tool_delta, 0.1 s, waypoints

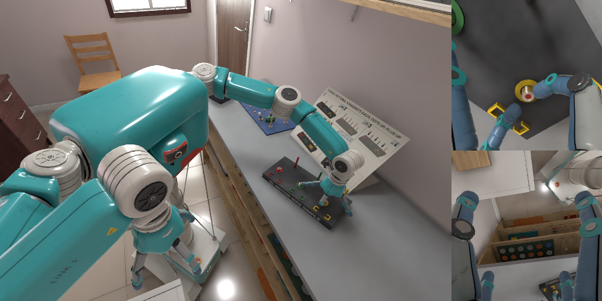R -108 422 161, 0 100 0, 53 0 85, 126, tips 0 -73 123, 72 0 123, 0 72 123, -72 0 123. L 394 697 450, 0 100 0, 71 0 70, 23, tips 0 18 111, 95 0 110, 0 -18 112, -94 0 111. Base. Camera 745, 1 70 72, 100 -2 0

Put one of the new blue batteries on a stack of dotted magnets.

R500500499500500500500i500500500 L500500484500500500499t500500500i501500499m500500500r497500497 B500500500
